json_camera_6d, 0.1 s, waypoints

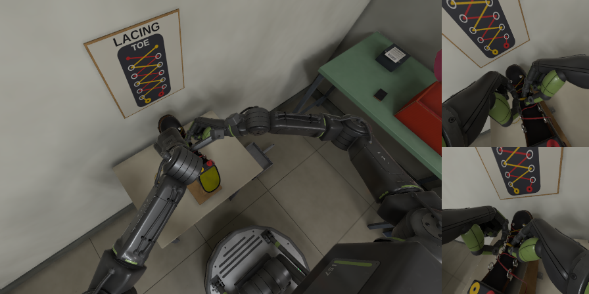R -98 -5 680, -64 72 27, -65 -70 30, 0, tips 16 38 125, 17 55 126, 6 44 70, -10 41 62, -22 40 56. L -119 3 663, 5 27 96, 60 76 -24, 0, tips 18 -36 106, 20 -50 108, 6 -44 67, -10 -41 60, -22 -40 54. Base. Camera 800, 11 -42 -90
{"right": {"position": [-0.098, -0.005, 0.680], "rotation": [-0.408, -0.018, -0.913, -0.648, -0.699, 0.303], "gripper": 0.000, "thumb": [0.016, 0.038, 0.125], "index": [0.017, 0.055, 0.126], "middle": [0.006, 0.044, 0.070], "ring": [-0.010, 0.041, 0.062], "little": [-0.022, 0.040, 0.056]}, "left": {"position": [-0.119, 0.003, 0.663], "rotation": [0.795, -0.593, 0.125, 0.604, 0.759, -0.244], "gripper": 0.000, "thumb": [0.018, -0.036, 0.106], "index": [0.020, -0.050, 0.108], "middle": [0.006, -0.044, 0.067], "ring": [-0.010, -0.041, 0.060], "little": [-0.022, -0.040, 0.054]}, "base": [0.000, 0.000, 0.000]}

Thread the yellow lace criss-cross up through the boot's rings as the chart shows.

{"right": {"position": [-0.099, -0.004, 0.681], "rotation": [-0.413, -0.029, -0.910, -0.645, -0.696, 0.315], "gripper": 0.000, "thumb": [0.015, 0.042, 0.123], "index": [0.017, 0.050, 0.124], "middle": [0.006, 0.044, 0.070], "ring": [-0.010, 0.041, 0.062], "little": [-0.021, 0.041, 0.055]}, "left": {"position": [-0.120, 0.003, 0.663], "rotation": [0.794, -0.596, 0.118, 0.605, 0.756, -0.250], "gripper": 0.006, "thumb": [0.018, -0.029, 0.107], "index": [0.019, -0.062, 0.108], "middle": [0.006, -0.044, 0.070], "ring": [-0.010, -0.041, 0.062], "little": [-0.022, -0.040, 0.056]}, "base": [0.000, 0.000, 0.000]}
